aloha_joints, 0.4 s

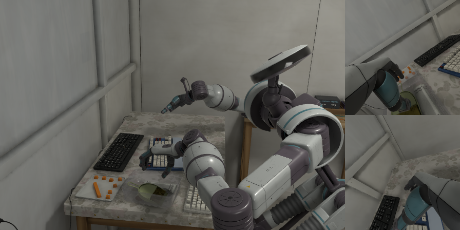R joints 4 62 46 140 36 -93 143, 554 -574 197, 82 7 -57, -14 -94 -31, 83, tips 21 -14 152, 22 125 154, 8 55 93. L joints 112 41 -85 134 26 -73 75, 650 -42 118, 30 -17 -94, -86 38 -34, 68, tips 21 -14 153, 30 -102 155, 6 -103 155. Torso joints 291. Base. Camera 750 1325 873, -12 -93 -34, -99 12 1
[1.961, 0.718, -1.487, 2.334, 0.462, -1.269, 1.312, 0.57, 0.021, -0.014, 0.153, 0.030, -0.102, 0.155, 0.006, -0.103, 0.155, 0.065, 1.083, 0.808, 2.446, 0.620, -1.630, 2.498, 0.70, 0.021, -0.014, 0.152, 0.022, 0.125, 0.154, 0.008, 0.055, 0.093, 0.291, 0.000, 0.000, 0.000]

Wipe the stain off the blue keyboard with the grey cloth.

[1.975, 0.643, -1.491, 2.285, 0.582, -1.336, 1.303, 0.57, 0.022, -0.014, 0.153, 0.030, -0.102, 0.155, 0.006, -0.102, 0.154, 0.065, 1.083, 0.808, 2.444, 0.620, -1.629, 2.498, 0.70, 0.021, -0.014, 0.152, 0.022, 0.130, 0.153, 0.008, 0.055, 0.093, 0.290, 0.000, 0.000, 0.000]
